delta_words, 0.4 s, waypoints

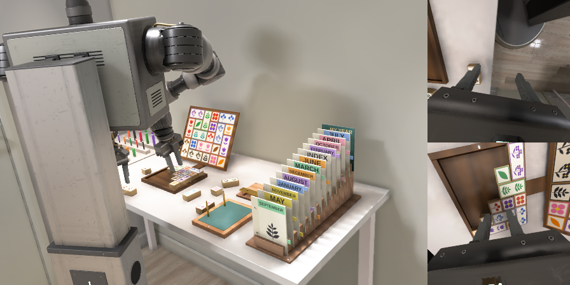R -215 583 1419, 14 98 14, 67 -20 72, 34. L -418 571 1265, 1 100 -1, -77 0 -64, 76. Base. Camera 1452, -4 33 94, 99 11 0

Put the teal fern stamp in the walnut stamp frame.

R right 133 up 5 near 54 tipnear 3 ccw 5 tipleft 1 open 42 L right 133 down 6 near 1 tipnear 6 tipright 5 B500500500
